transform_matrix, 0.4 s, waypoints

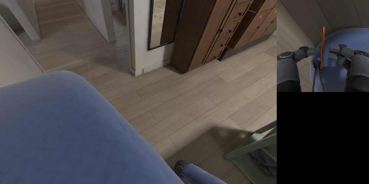R 283 44 229, 0 1 -100, -58 -81 -1, 29, tips 0 -27 159, 15 25 160, -15 25 160. Base. Head 62 52. Camera 90 64 1367, 29 54 -79, 88 -47 0
matrix: 0.812 -0.583 0.003 0.283 -0.583 -0.812 0.009 0.044 -0.003 -0.009 -1.000 0.229; gripper: 0.029; thumb: 0.000 -0.027 0.159; index: 0.015 0.025 0.160; middle: -0.015 0.025 0.160
base: 0.000 0.000 0.000
head: 1.082 0.908

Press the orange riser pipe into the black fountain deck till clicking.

matrix: 0.813 -0.583 0.000 0.283 -0.583 -0.813 0.009 0.043 -0.006 -0.007 -1.000 0.205; thumb: 0.000 -0.026 0.158
head: 1.080 0.908
